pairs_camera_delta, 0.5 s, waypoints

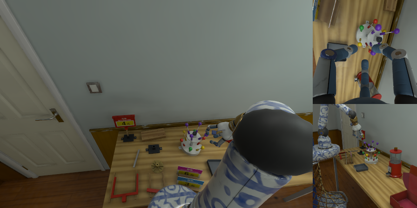R 314 187 631, -27 53 81, 27 -76 59, 37, tips 0 -26 146, 23 13 146, -23 13 146. Base. Camera 845, 0 -80 -59

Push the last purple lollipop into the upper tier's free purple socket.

done
